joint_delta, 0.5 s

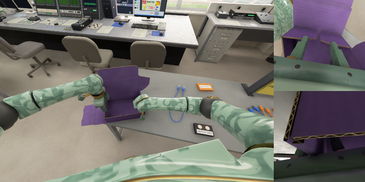R joints 47 27 -82 99 43 -97 106, 463 -122 29, 52 -13 -85, 3 99 -13, 42. L joints 71 29 -90 92 96 -95 0, 455 125 87, 1 1 -100, 100 -8 1, 53. Torso joints 378. Base. Head -11 53. Camera 122 -14 627, 60 -12 -79, -20 -98 0

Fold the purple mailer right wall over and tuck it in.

R503529493506481610489465 L516515498517523489576504 B500500500
